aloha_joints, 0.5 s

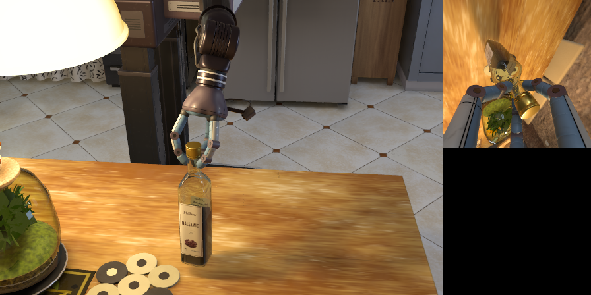R joints 76 218 200 -16 -63 32, 227 -958 283, -12 -50 -85, -21 -83 52, 22, tips 0 -18 145, 18 9 145, -17 9 145. Torso joints 784. Camera 474 -1832 867, -18 83 -52, 98 20 -2
[1.328, 0.218, 0.200, -0.274, -1.092, 0.556, 0.15, 0.000, -0.018, 0.145, 0.018, 0.009, 0.145, -0.017, 0.009, 0.145, 0.784]

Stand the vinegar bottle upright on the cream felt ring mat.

[1.408, 0.259, 0.241, -0.384, -1.206, 0.865, 0.05, 0.000, 0.001, 0.135, -0.009, -0.002, 0.128, 0.010, -0.003, 0.128, 0.784]
